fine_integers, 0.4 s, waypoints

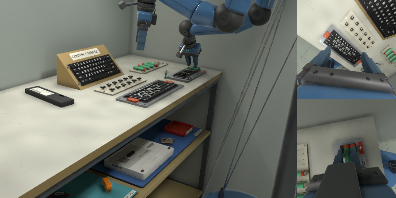R 408 -343 46, -7 -54 -84, -99 11 1, 26. L 501 133 205, 12 -4 -99, 43 -90 9, 94. Base. Camera -15 1369 443, 33 -89 -32, -93 -37 7
40802,-34327,4638,17798,-19718,5188,2603,50105,13308,20455,29926,6892,1634,9400,0,0,0

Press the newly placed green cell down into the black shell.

42844,-34042,5638,20301,-17878,6046,2587,50229,13175,20499,29943,6895,1626,9400,-20,2,0
